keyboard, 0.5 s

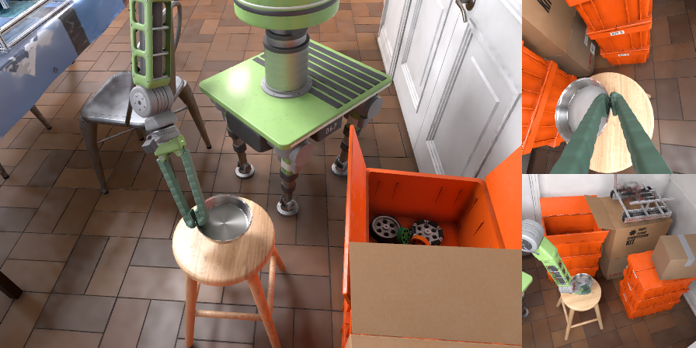R -209 768 580, 25 83 -50, -97 24 -8, 4. Camera 1318, -4 72 69, 100 5 0

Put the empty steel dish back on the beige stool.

> a13 f56 w11 k1 e2 l1 x4
